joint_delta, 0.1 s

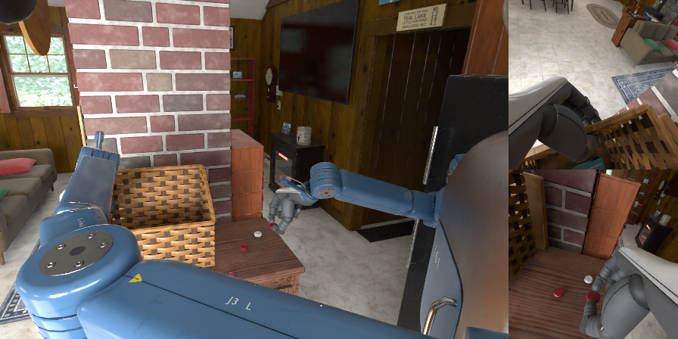R joints -15 59 13 138 25 -89 94, 568 -496 92, 33 17 -93, 54 -84 4, 12, tips 24 42 154, 25 87 157, 9 62 95, -14 59 85, -31 57 77. L joints 85 0 -83 48 62 -53 108, 1010 -216 199, 16 -73 -67, -81 -49 34, 11, tips 21 -47 175, 31 -77 177, 6 -82 178, -18 -83 173, -39 -79 155. Torso joints 625. Camera 282 407 617, 35 -88 -32, -93 -37 2

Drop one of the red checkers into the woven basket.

R589544458503550473506488t500504499i501496499m500501499r499501499l500500500 L507516517502531484475489t504472490i498516493m500511495r501508497l501503499
